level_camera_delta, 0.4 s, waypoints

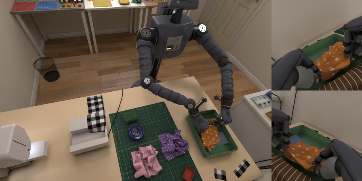R 536 870 329, 40 91 -11, 38 -27 -89, 0, tips 11 37 125, 17 50 125, 6 45 62, -10 43 56, -22 42 51. L 638 870 356, -28 91 -29, -11 27 96, 0, tips 17 -38 125, 17 -50 125, 6 -45 63, -10 -43 56, -22 -42 51. Base. Camera 1677, 6 81 58, 100 -8 0

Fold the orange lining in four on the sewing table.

R497499510510500503500t505515495i502487495m500500500r500500500l500500501 L496499511510501503500t501475489i505525488m500500500r500500500l501501500 B500500500
